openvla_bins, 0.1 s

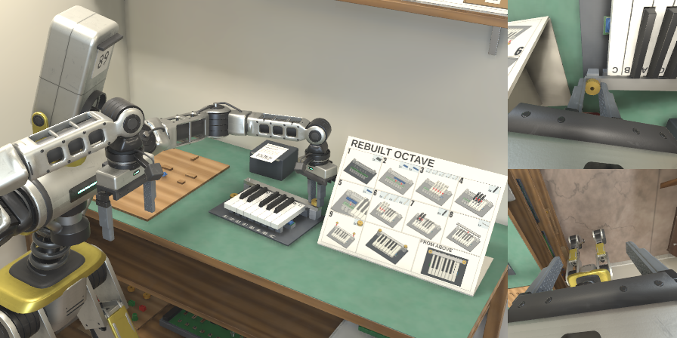R -235 95 1321, -2 89 46, -51 38 -77, 110. L 175 88 1958, 1 90 43, -63 -32 70, 23. Base. Camera 1033, 2 -89 -46

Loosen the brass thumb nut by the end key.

128 128 128 128 128 128 255 128 128 128 127 86 109 0 128 128 128
